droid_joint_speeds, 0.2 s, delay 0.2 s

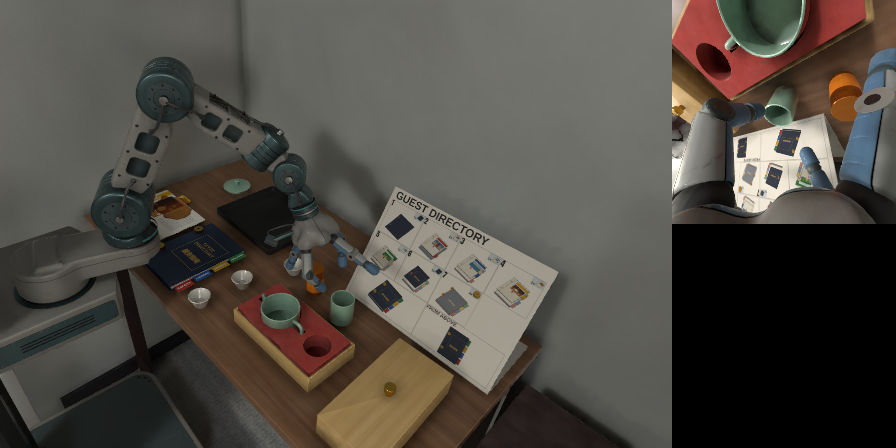R joints 14 17 18 117 15 23 -56, 555 -328 908, 18 -38 -90, 95 31 6, 73, tips 0 -46 158, 124 0 138, 0 46 158, -124 0 138. Torso joints 568. Base. Camera -27 -922 1651, 57 58 -59, 75 -66 7

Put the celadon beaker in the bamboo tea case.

[0.00, -0.02, 0.05, -0.06, 0.04, 0.05, -0.04, 0.54, 0.000, 0.000, 0.000, 0.000, 0.000, 0.000, 0.000, 0.000, 0.000, 0.000, 0.000, 0.000, 0.000, 0.000, 0.000, 0.00]
